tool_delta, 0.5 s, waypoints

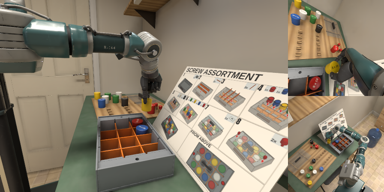R 15 152 555, -2 100 -1, 22 2 97, 25, tips 15 19 124, 15 73 125, 7 45 62, -10 43 56, -22 42 51. Base. Camera 1162, 1 25 97, 100 -3 0

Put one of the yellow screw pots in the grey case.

R463336512500500500485t500512498i500488498m500500500r500500500l500500500 B500500500
